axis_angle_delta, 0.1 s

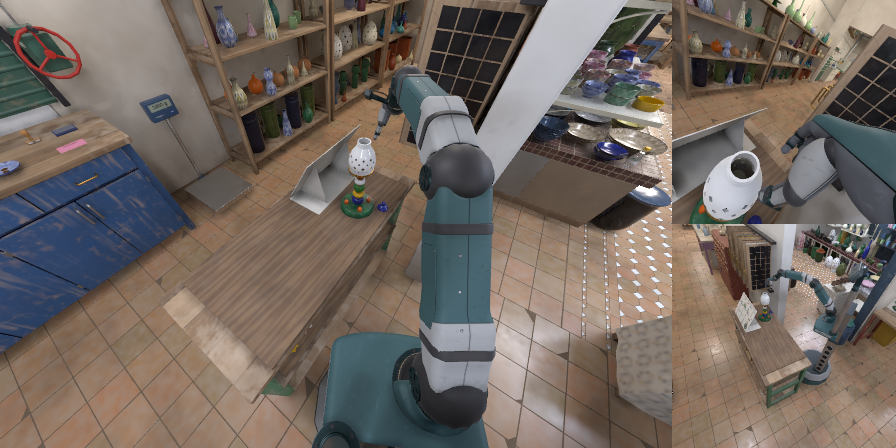R 783 121 428, 5 24 -97, 98 -18 1, 38, tips 16 10 125, 15 81 126, 6 44 74. Base. Head 7 52. Camera 15 182 847, 62 7 -79, 12 -99 0

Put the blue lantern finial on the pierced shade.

position: -0.4 -2.5 -4.0; rotation: 0.49 -0.15 -0.86 6.4; gripper: 2.4; thumb: 0.0 1.1 0.0; index: 0.0 -0.7 0.0; middle: 0.0 -0.1 0.0
base: 0.0 0.0 0.0
